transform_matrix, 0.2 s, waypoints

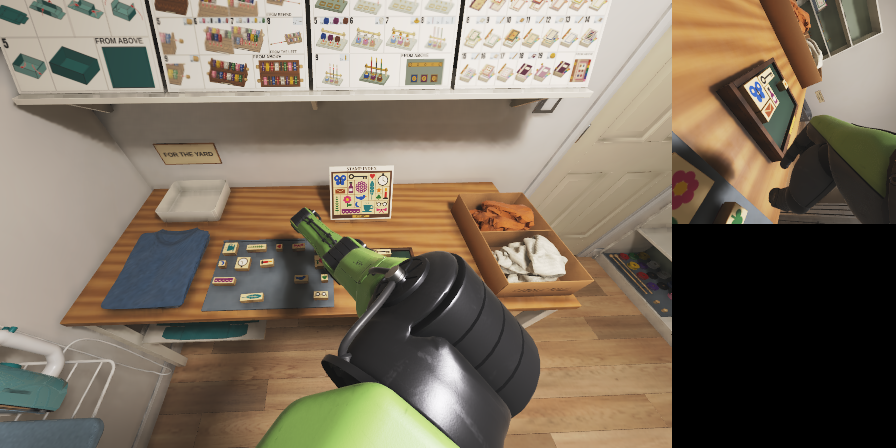R 366 -407 79, -32 36 -88, -79 -62 4, 17, tips 15 25 124, 15 69 126, 7 44 74, -10 40 66. Base. Head -52 49. Camera 102 -62 828, 41 -52 -75, -78 -62 0
matrix: 0.527 -0.787 -0.321 0.366 -0.701 -0.616 0.359 -0.407 -0.480 0.036 -0.876 0.079; gripper: 0.017; thumb: 0.015 0.025 0.124; index: 0.015 0.069 0.126; middle: 0.007 0.044 0.074; ring: -0.010 0.040 0.066
base: 0.000 0.000 0.000
head: -0.901 0.851

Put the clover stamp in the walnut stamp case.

matrix: 0.527 -0.787 -0.320 0.364 -0.702 -0.616 0.358 -0.408 -0.479 0.036 -0.877 0.079; gripper: 0.016; thumb: 0.015 0.024 0.124; middle: 0.007 0.044 0.073
base: 0.012 0.000 0.066
head: -0.898 0.851
